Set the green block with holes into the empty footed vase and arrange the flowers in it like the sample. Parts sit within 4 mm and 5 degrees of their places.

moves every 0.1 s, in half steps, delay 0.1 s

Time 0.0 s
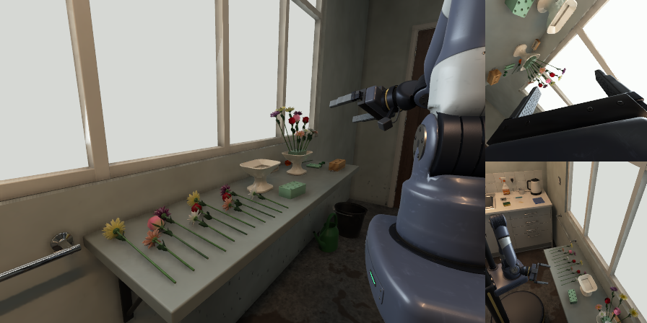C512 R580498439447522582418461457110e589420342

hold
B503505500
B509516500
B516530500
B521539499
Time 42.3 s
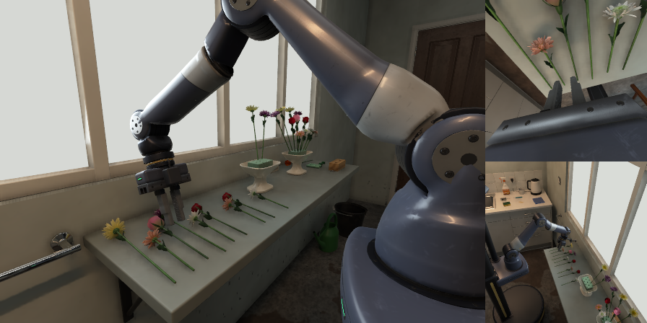C512 R460562371528593477562500578020e505456357

R475508451491500490500
R485504468494500493500
R495502487
R500500496
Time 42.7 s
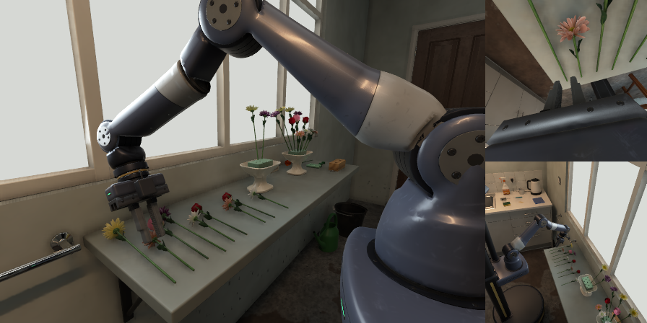C512 R454564360535589472562500578020e498463353

hold
hold
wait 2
R503498503
hold
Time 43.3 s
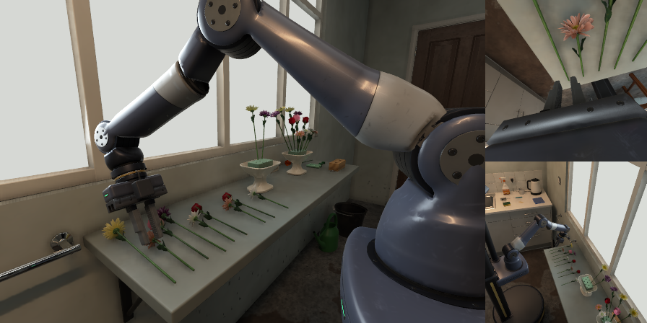C512 R454564359535589472562500578020e498463353

R503498503
hold
hold
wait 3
R503514497
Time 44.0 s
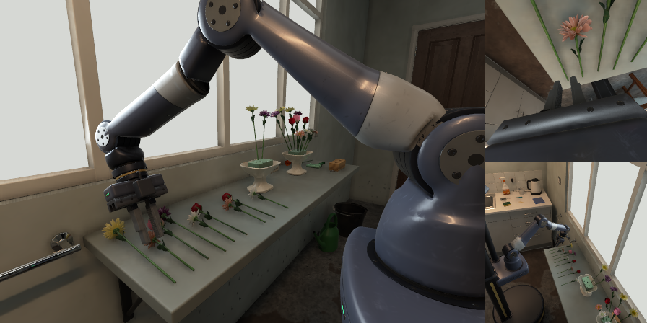C512 R454564360535589472563500578020e498463353

R505532493
R506542492
R506544492
R505538493
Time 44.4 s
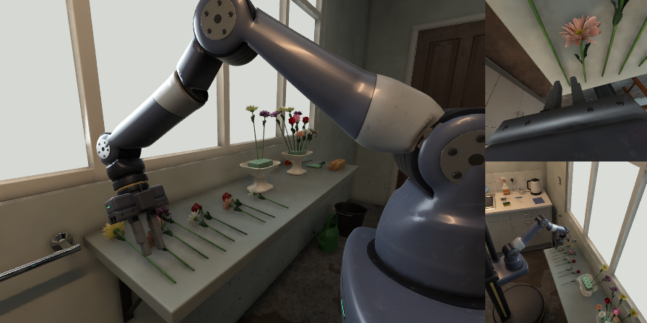C512 R454571359536589472562500578020e496466353

R506530496500502500497
R505520498
R503514499500500500497
R503508499
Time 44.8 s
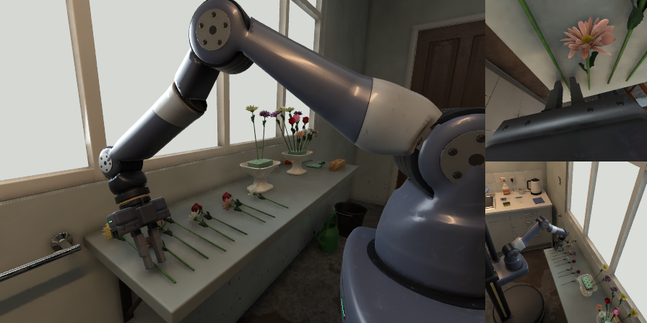C512 R455578358535589471563500578014e494470353

R503502499500500500497
hold
R502498501500500500497
hold
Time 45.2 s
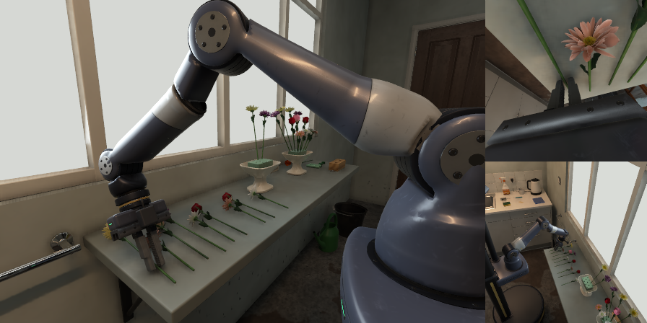C512 R455578357536589472563500578006e494470353

R502500501499500502497
hold
R502500501500500500500
hold
hold
